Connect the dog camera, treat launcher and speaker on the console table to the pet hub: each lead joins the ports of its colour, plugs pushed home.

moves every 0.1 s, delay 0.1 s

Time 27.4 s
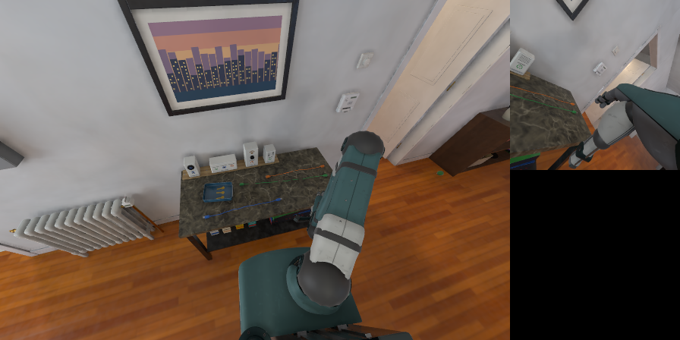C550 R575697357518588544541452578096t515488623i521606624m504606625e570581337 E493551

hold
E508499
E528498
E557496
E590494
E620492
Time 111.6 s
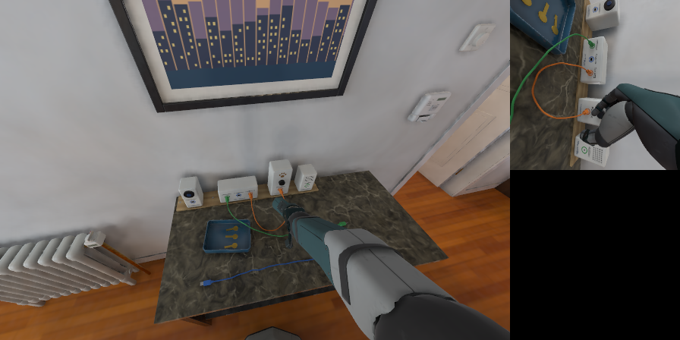C545 R531654349546576545429501571020t515522625i515572625m506544574e534548246 E575545

hold
hold
R514505500499503501500
R528510501499507501500
R542515501499509502500
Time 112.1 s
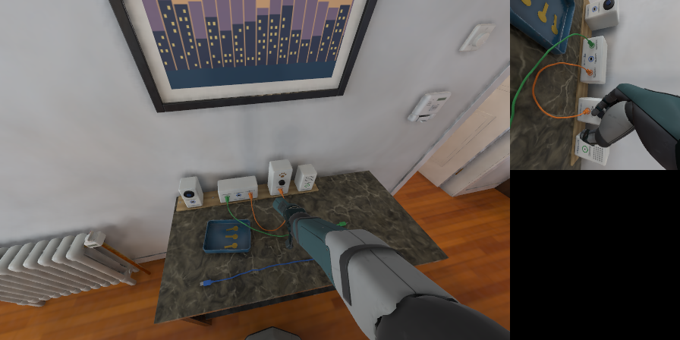C545 R533655349546577544430501572020t515522625i515572625m506544574e535548246 E575545

R549517501499511502500
R553518500498512502500
R555519500498512502500
R555519500499512502500
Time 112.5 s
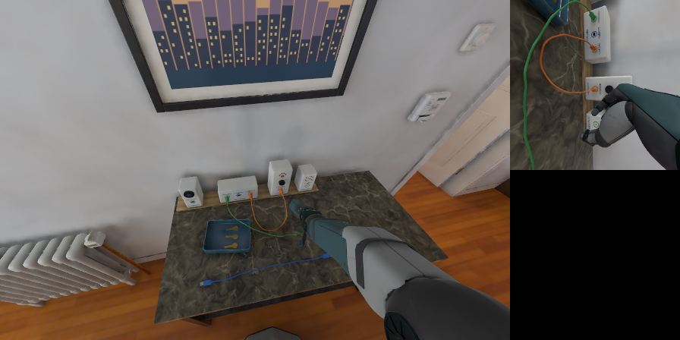C545 R551662349550579535442501581020t515522625i515572625m506544574e541552250 E575545

R555519500499512502500
R555519500499512502500
R556518500499512502500
R555518500499512502500
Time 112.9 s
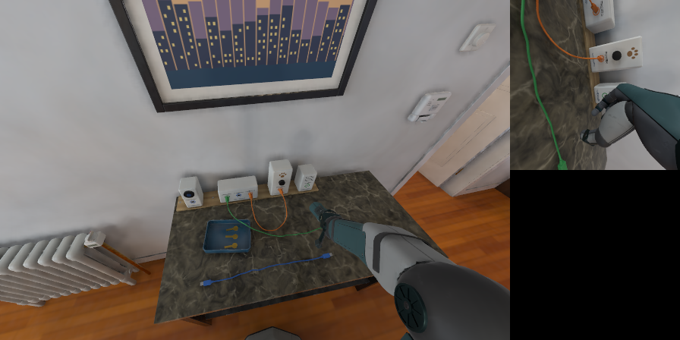C545 R576671349552582524458500591020t515522625i515572625m506544574e552559257 E575545

R553518500500511502500
R547516500500510502500
R537512499500507501500
R522506499500504501500
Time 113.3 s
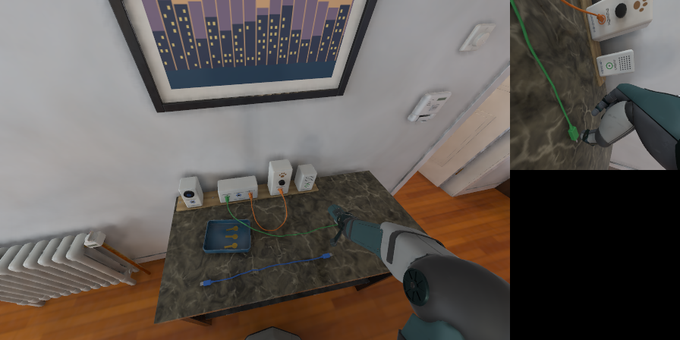C545 R595678349552584516471500596020t515522625i515572625m506544574e560565259 E575545

hold
hold
hold
hold
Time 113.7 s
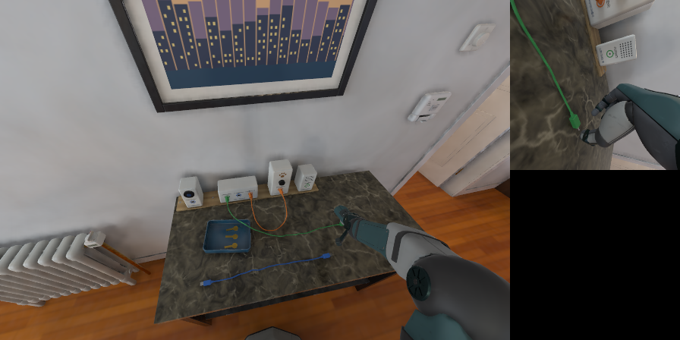C545 R600679349552584514475500597020t515522625i515572625m506544574e562567260 E575545

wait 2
R499509501
R497517501500499500500
R497520501
R498516501
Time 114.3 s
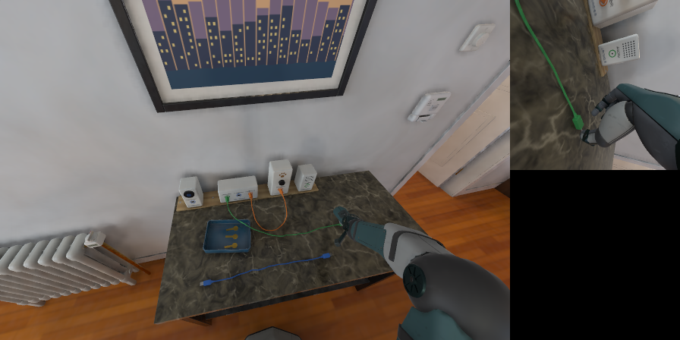C545 R599684349552584514474500597020t515522625i515572625m506544574e563570262 E575545

R499513500
R500510500
R500506500
hold
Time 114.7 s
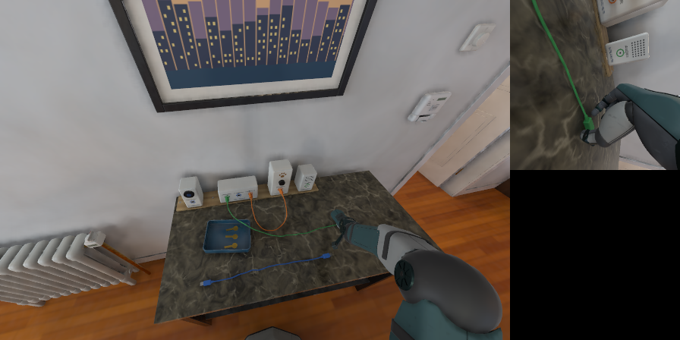C545 R599689349552584514474500597020t515522625i515572625m506544574e563573264 E575545

Rt501506500i500496500
hold
Rt501506500i500495500
Rt501506500i500495500
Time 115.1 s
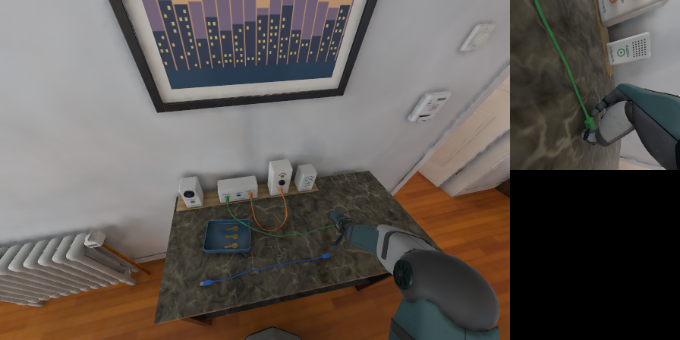C545 R599689349553584514474500597015t514526625i515569625m506544574e563573264 E575545

Rt501505500i500495500
Rt501505500i500495500
Rt501506500i500494500
Rt501506500i501494500
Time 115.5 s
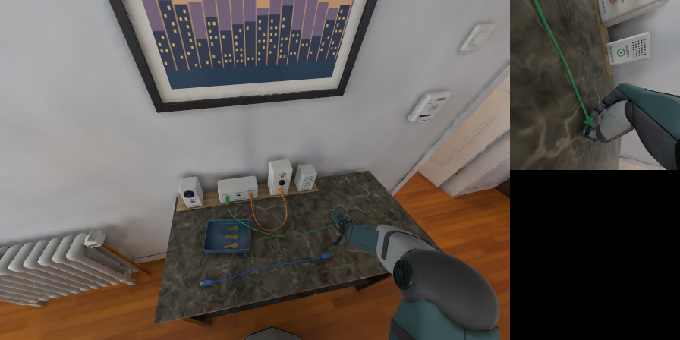C545 R599689349553584514474500597008t514531625i515564626m506544574e563573264 E575545

Rt501507500i501494500
R500501499500500500500t501502499
Rt501508497i501491497m500500499
Rt502514494i503485494m500500497
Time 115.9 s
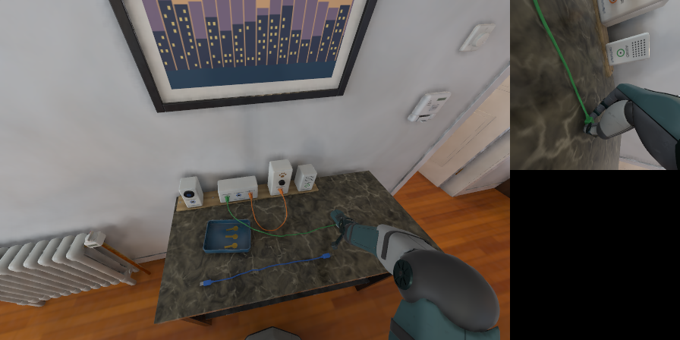C545 R599689349553584514474500597003t515535625i515562627m506544574e563573264 E575545

Rt502520493i503481492
Rm500500497
R500501500m500500497
Rm500500497
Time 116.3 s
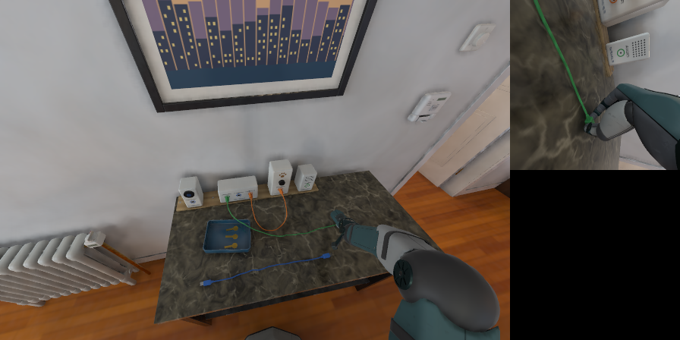C545 R599689349553584514474500597001t515536624i516560625m506544571e563573264 E575545

Rm500500497
hold
Rm500500497
R500499500
R500490500m500500497
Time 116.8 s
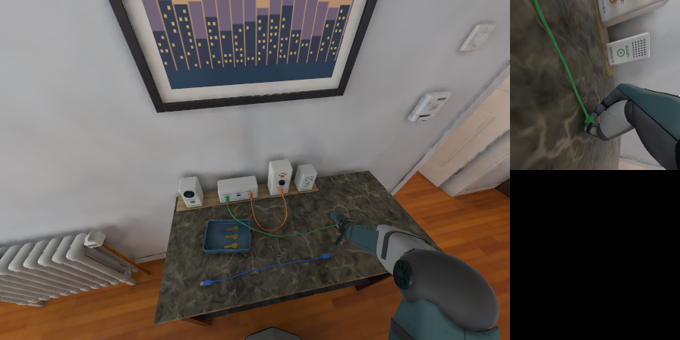C545 R599689349553584514474500597001t514536624i516560625m506544566e563573264 E575545

R499478500t502516495i502485495m500500497
R496471499500499500500t502511497i502490497
R490471499500498500500t501509497i501492498m500501498
R480476499500497500500
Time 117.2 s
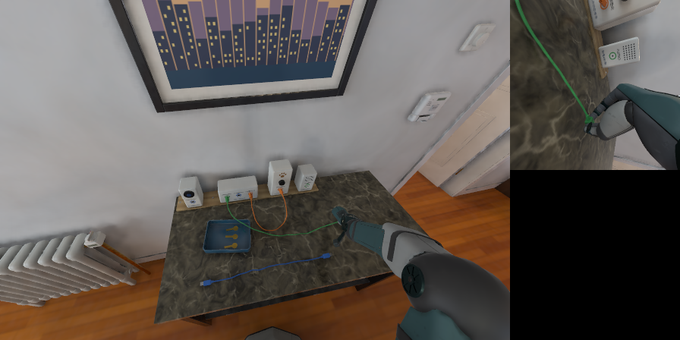C545 R597679349553584515473500596002t514536625i516561626m506545563e561566260 E575545

R471480499500495500500
R464482498500494500500
R461483498499493500500
R462484498499494501500
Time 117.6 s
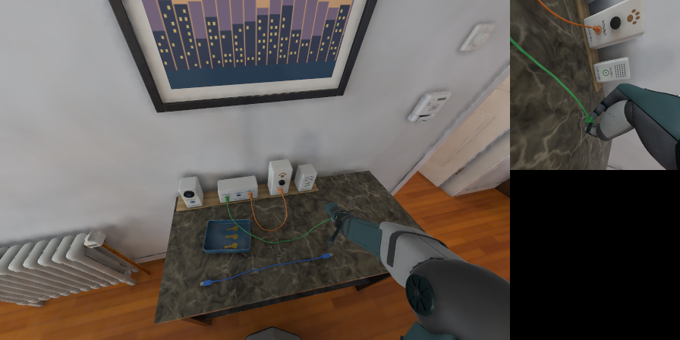C545 R583671349551584519465500594002t514536624i515561626m506545563e554559256 E575545

R468487499500495501500t502509497i502490496
R481492500500497500500t502508498i502491497
R492497500
Ri501492498
